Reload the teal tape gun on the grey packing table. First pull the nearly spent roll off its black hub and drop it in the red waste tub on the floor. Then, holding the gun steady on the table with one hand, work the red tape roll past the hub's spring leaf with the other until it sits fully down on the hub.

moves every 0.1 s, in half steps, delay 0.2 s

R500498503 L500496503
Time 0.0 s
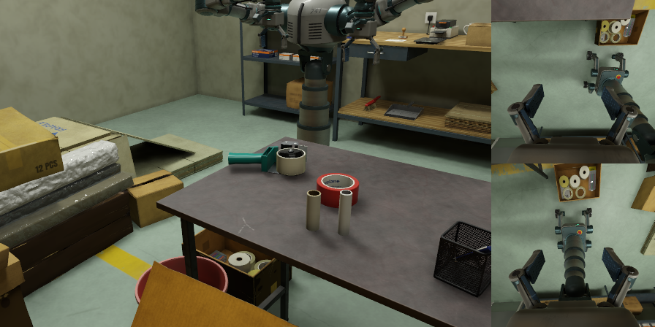C523 R528558681500600500425500566096e460516724 L593562602500600499425500566096e667501634

hold
L504498502500498500500
L507500500500496503500
L510500498502494506500e511512502
L513502498505492507500e513512505
L515506497506492508500e515518504
L515508494505490511500e521526505
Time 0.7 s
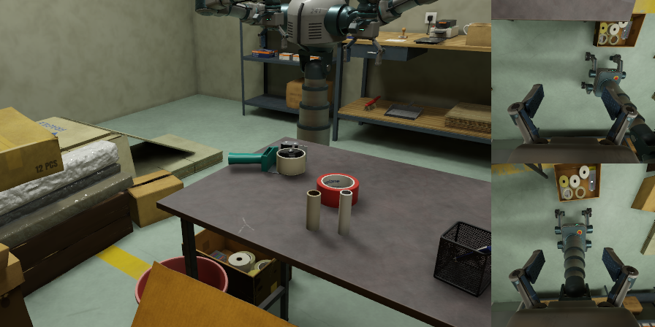C523 R528558681500600500425500566096e460516724 L595562601497600501422497563096e670503635

L515510494506488513500e523532506
L515516494508488514500e522538504
L511520495510488515500e520544501
L505524497511488516500e519550499
L497528500511490516500e518556497
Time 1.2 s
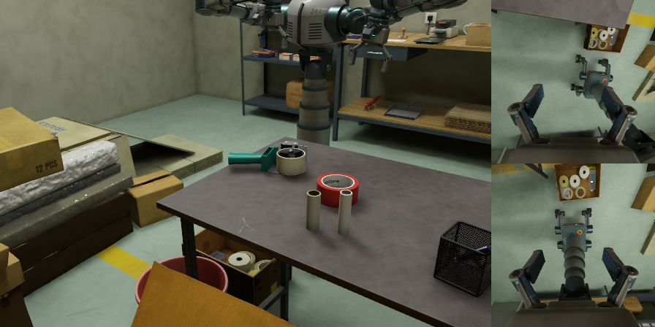C523 R528558681500600500425500566096e460516724 L599567598483598507418482554096e676513637

L488530504513492518500e513562494
L479532505514494520500e502570486
L467532506514498520500e493570480
L454532508514500517500e484566474
L445530512514502517500
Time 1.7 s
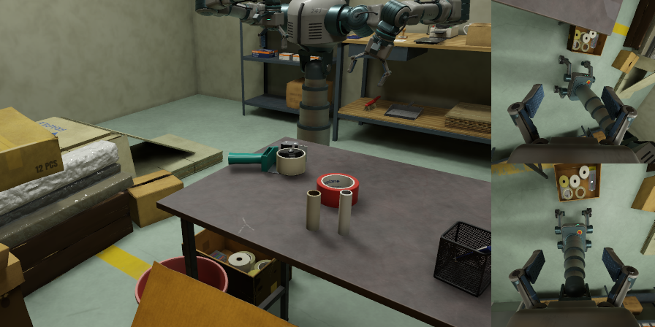C523 R528558681500600500425500566096e460516724 L595576598465592518419461544096e679528635

Re503502498 L437526515513506515500e468560469
L428522519512508514500e459556463
L421514519508510511500e450540460
L419510520507514510500e444526459
L420502522505514507500e440512459
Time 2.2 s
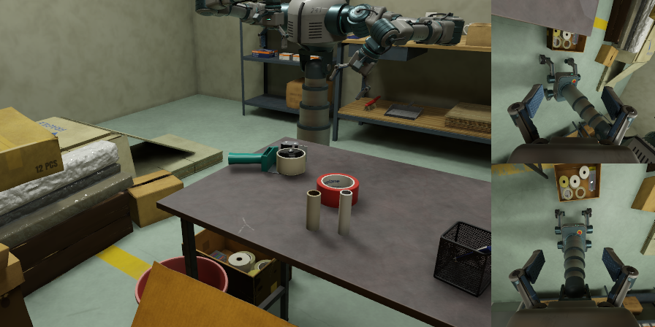C523 R528559681500600500425500566096e460517724 L578584601455584531428445543096e669543626

L427500524504516502500e439506462
L449498528502516489500e438490463
L475496527502516474500e441480468
L491492521500516468500e440474471
L498488514497514468500e437468473
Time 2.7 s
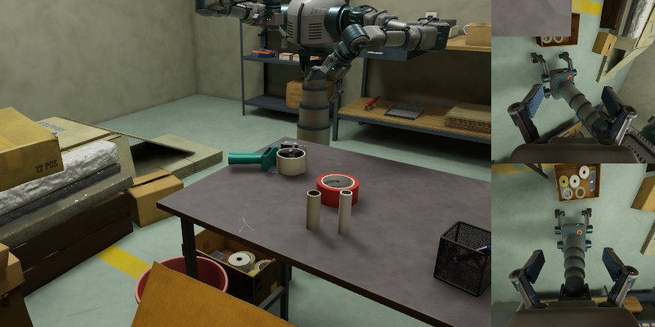C523 R527558681500600500425500566096e460517724 L562585607466585541432448551096e653542616

L501484509493512466500e443462479
L507478503491510467500e446460482
L510474498488508469500e455454488
L513472494487506470500e459454490
L514470492488504472500e461456496
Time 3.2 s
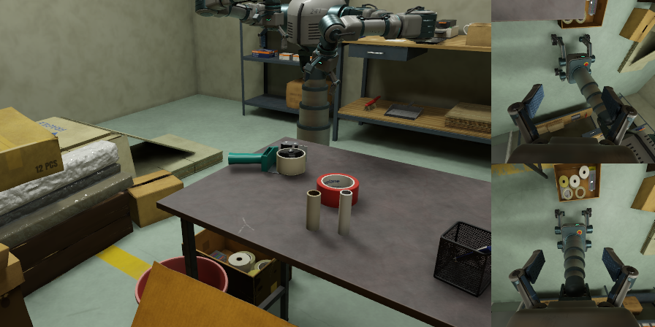C523 R527559681500600500425500566096e460517723 L562581608497592538425472560096e640531611

L514472492490502475500e466464497
L513472491488502479500e473464500
L511476492490502482500e476470500
L509480496492500486500e481476501
L506484498494498492500
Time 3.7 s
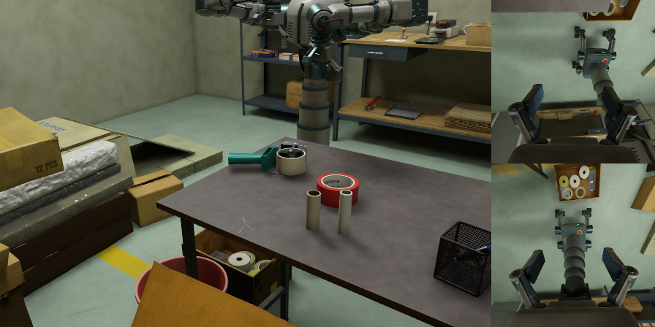C523 R528558681500600500425500566096e460517723 L566575605518594529423495564096e633521611

L503488500497500495500
hold
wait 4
L501494504
hold
hold
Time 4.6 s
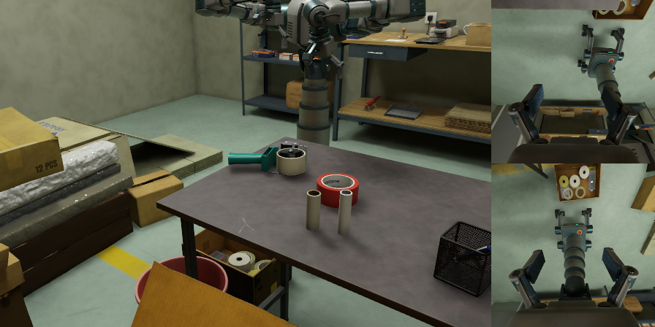C523 R528558681500600500425500566096e460517723 L567573605522594527423500564096e632519611

L501496504
hold
E500501
E501516
E503541
E504566
E505574
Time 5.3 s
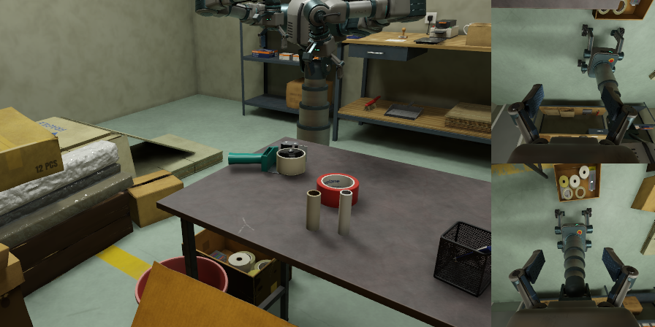C523 R528558681500600500425500566096e460517723 L567572605522594527423500564096e632519611

E504559
hold
hold
hold
hold
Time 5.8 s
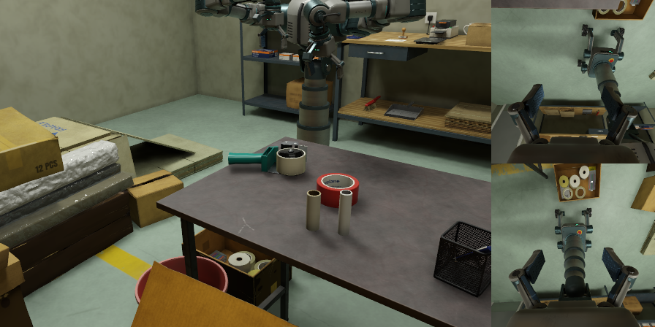C523 R528558681500600500425500566096e460517723 L567572605522594527423500564096e632519611

hold
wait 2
R499502503e499516496 L499504503e494522494
R499518503e497548485 L498518504e495560489
R499536503e496576479 L499536503e493594486
R498548501502500499500e496590476 L498550501502500499500e493608486
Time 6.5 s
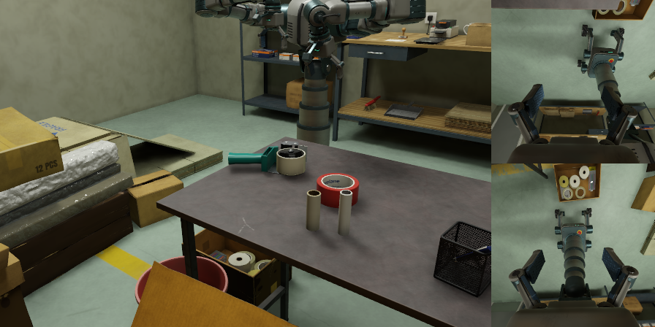C523 R528560681500600499425500566096e460521722 L567574605522594526423500564096e632524610

R500554500e496590476 L499556503e491606487
R501548502e497580478 L499548503e491594489
R502544506e498576479 L502542503e492580491
R501536504e500568478 L501534504e494560492
R502524503498500501500e502558477 L501520504e494544492
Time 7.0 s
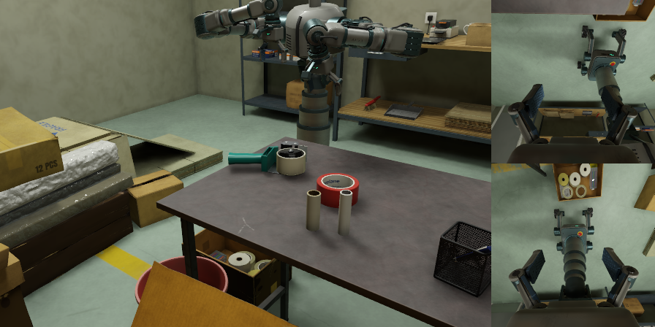C523 R527574681501600500425500566096e459543717 L567589605522594527423500563096e631550607

R501506504e503536483 L501504504498500501500
R501496504
L501492504
hold
hold
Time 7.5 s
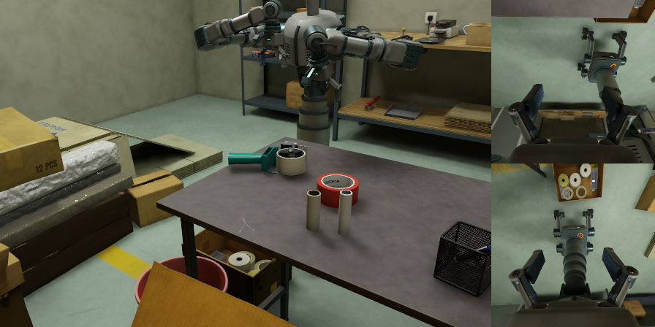C523 R528577681500600499425501566096e460551713 L567591605521594526423500563096e632555606

hold
B500504497
B500510492
B501517486
B501523481
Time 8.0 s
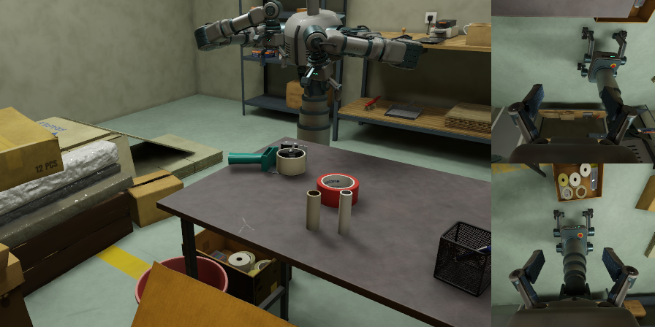C523 R528577681501600499426501567096e461551713 L566591605522594526423500564096e632556605

B501530475
B502536470
B503541466
B503546461
B503551457
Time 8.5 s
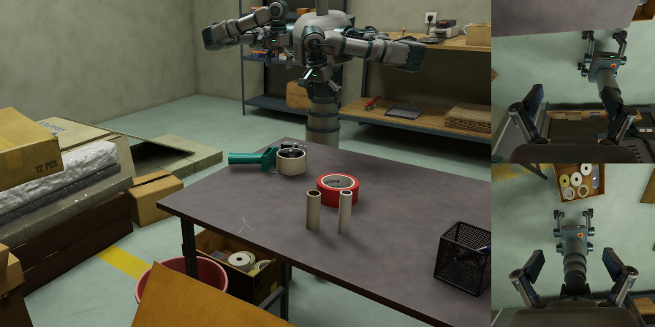C523 R534577674500600499432501574096e471551712 L565591594524594524430500571096e630556588

B504556453
B505560450
B505564447
B505567444
B505569442
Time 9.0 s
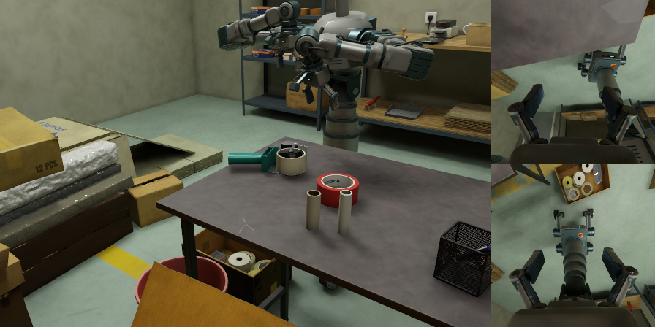C523 R544577660500600499447501585096e488551710 L559591576528594519444500583096e622556558

B506571440
B506573439
B506573439
B506573439
B506573439
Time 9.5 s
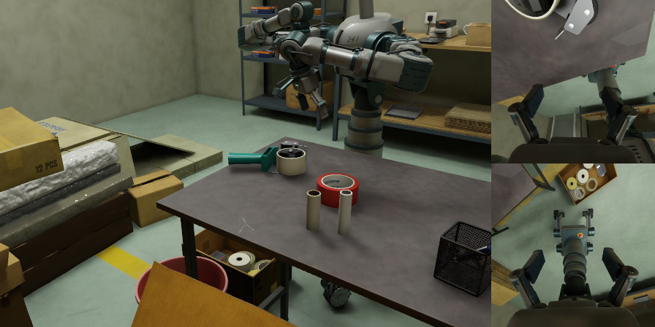C523 R552577640500600499467501594096e509551701 L549591555532594513464500593096e606556524

L501498503 B506572439
B506570441
B506568443
B505565445
B504562448
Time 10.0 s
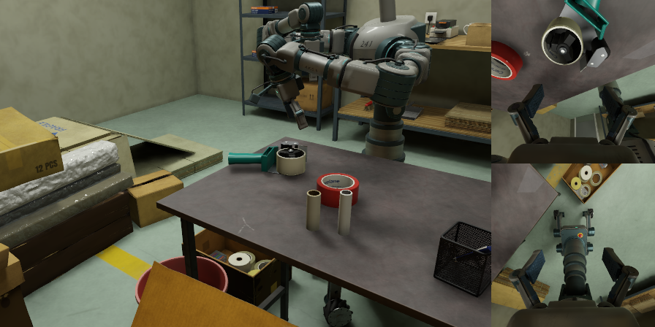C523 R556577619500600500489500599096e527551689 L533591537534594505486500599096e582556494

B504558452
B504554455
B504549459
B503543464
B502537469
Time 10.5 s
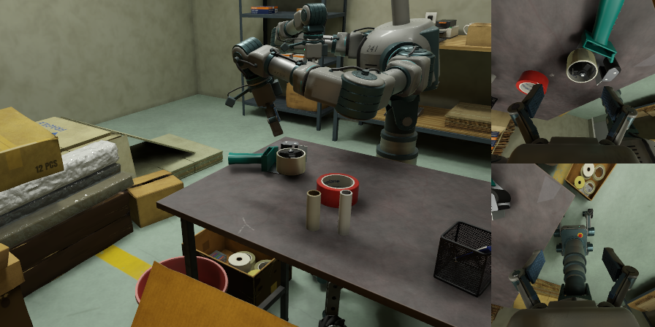C523 R555577603500600500507500600096e539551677 L518592525534594499503500600096e558556475

B501532473
B501526478
B501519484
B501513490
B500507495
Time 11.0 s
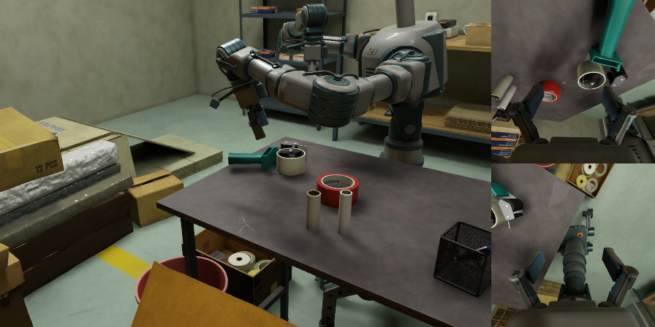C523 R553577594500600500516500599096e545551670 L510592520534594496513500599096e545555467

B503507498
B509514500
B513523500
B512523500
B507514500
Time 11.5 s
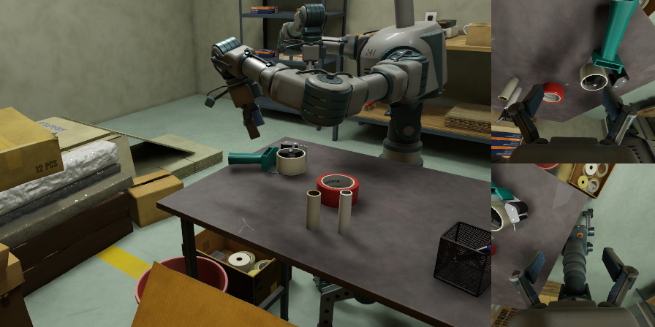C523 R550577591500600499517501599096e541551663 L505591517534594495514501599096e540556461

hold
hold
hold
hold
hold
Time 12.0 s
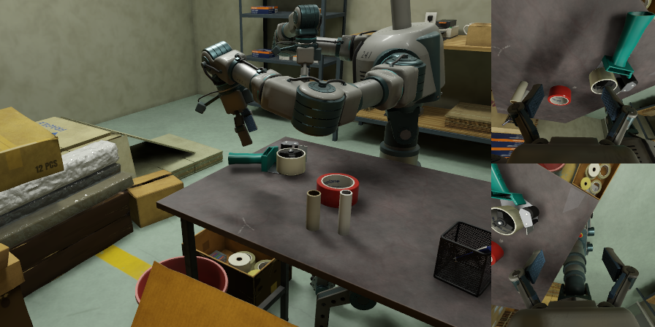C523 R547577586500600500517500599096e539551661 L503591513534594496514500599096e537555458

hold
hold
hold
hold
R500500492500506500500e500486498 L498496512500500498496
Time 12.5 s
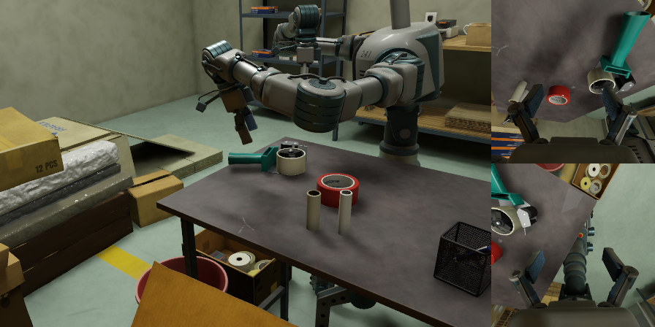C523 R547577585500600500517500599096e539551660 L502592512534594496514500599096e537556458

R495504478500512500500e500468490 L493494524498498494480e479494523
R486512455500524500500e497452472 L486494543498496488500e464486543
R477518433500536500500e496440454 L476492559497494482500e452480562
R473522417498542502500e491450434 L471496573497494480500e445480580
R470524409498546502500e487478420 L467502581497494480500e446482590
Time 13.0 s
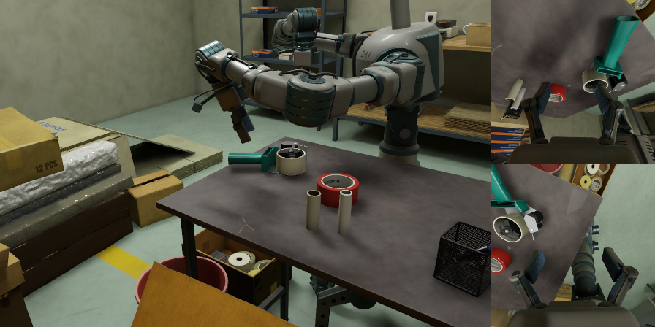C523 R544580576500600501534499594096e538541654 L499591521542590496511500599076e530553466

R470526407498546502500e486498412 L469526577499496484500e453482588
R470528407498542502500 L475548567500496488500e463488580
R472534407498538502500 L480558551500496492500e473494567
R472542411498534502500 L486556539500498496500e478504557
R475544421498528502500 L491540526500498498500e486514539
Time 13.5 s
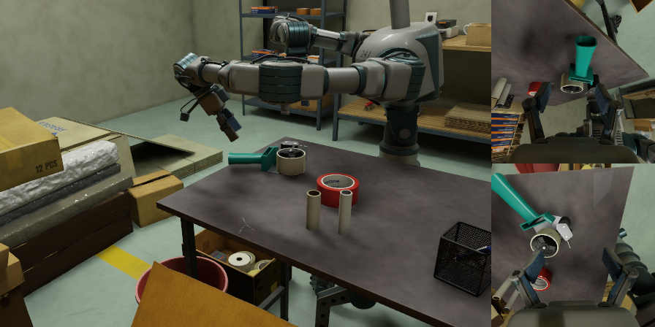C523 R535589551500600501568499574096e536539630 L491600539556583496507500600076e519549488

R479542431496522502500 L497524516
R488532450496516502500 L500510508
R493518470498510502500
R500508488 L504496502
hold
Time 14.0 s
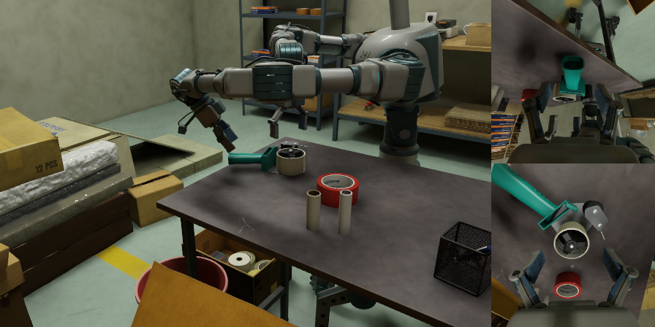C523 R530599535500600501580499559096e537544614 L489607543557582497506500600076e517551493

hold
hold
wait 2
R504494502 L502496500
hold
R504494502
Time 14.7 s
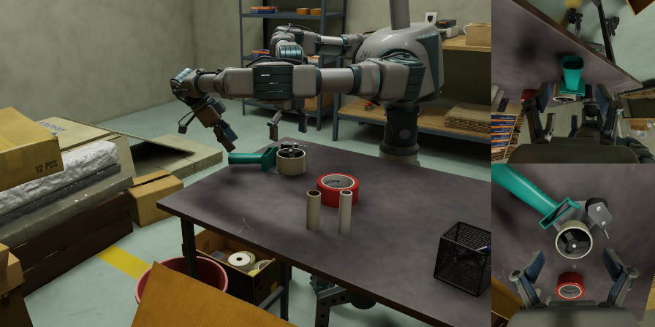C523 R530599534500600500580500559096e537544614 L489607543557582497506500600076e517551492

hold
hold
R506510500 L514504499500500500496
R508522498 L526514499500500500488
R510534498500498500500 L534524497
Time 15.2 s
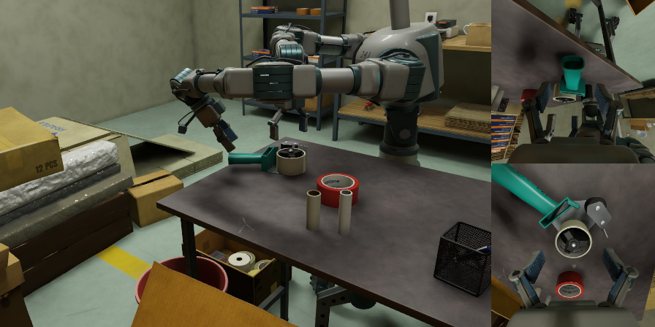C523 R530600534500600500581500559096e537544614 L489608542557582497506500600076e518551492

R508542498 L538532496500498500492
R508540500 L538536496
R504532500 L534536499500500500497
R502530502 L528528501
R502530502 L520522501
